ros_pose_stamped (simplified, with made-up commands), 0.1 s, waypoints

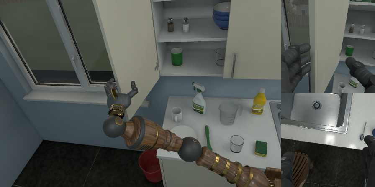R 418 -370 1253, 41 1 -91, 22 -97 9, 126, tips 0 -75 145, 23 74 147, 0 74 147, -23 74 147. L 273 845 1655, 99 17 -1, 17 -99 0, 66, tips 0 43 145, 23 -41 147, 0 -41 147, -23 -40 147. Camera -412 509 2221, 72 28 -64, 23 -96 -15
right_pose: {position: {x: 0.4179, y: -0.3704, z: 1.2531}, orientation: {x: 0.970, y: 0.118, z: 0.210, w: 0.020}}
right_gripper: {position: 0.1261}
right_thumb: {thumb_x: 0.0000, thumb_y: -0.0753, thumb_z: 0.1451}
right_index: {index_x: 0.0230, index_y: 0.0736, index_z: 0.1467}
right_middle: {middle_x: 0.0000, middle_y: 0.0736, middle_z: 0.1467}
right_ring: {ring_x: -0.0230, ring_y: 0.0736, ring_z: 0.1467}
left_pose: {position: {x: 0.2728, y: 0.8453, z: 1.6547}, orientation: {x: -0.708, y: -0.059, z: -0.701, w: 0.059}}
left_gripper: {position: 0.0658}
left_thumb: {thumb_x: 0.0000, thumb_y: 0.0426, thumb_z: 0.1449}
left_index: {index_x: 0.0230, index_y: -0.0409, index_z: 0.1468}
left_middle: {middle_x: 0.0000, middle_y: -0.0409, middle_z: 0.1468}
left_ring: {ring_x: -0.0230, ring_y: -0.0404, ring_z: 0.1467}

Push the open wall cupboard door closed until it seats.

right_pose: {position: {x: 0.4199, y: -0.3693, z: 1.2529}, orientation: {x: 0.970, y: 0.118, z: 0.210, w: 0.021}}
left_pose: {position: {x: 0.2854, y: 0.8892, z: 1.6363}, orientation: {x: -0.668, y: -0.070, z: -0.738, w: 0.058}}
left_gripper: {position: 0.0663}
left_thumb: {thumb_x: 0.0000, thumb_y: 0.0424, thumb_z: 0.1450}
left_index: {index_x: 0.0230, index_y: -0.0412, index_z: 0.1468}
left_middle: {middle_x: 0.0000, middle_y: -0.0413, middle_z: 0.1469}
left_ring: {ring_x: -0.0230, ring_y: -0.0408, ring_z: 0.1468}
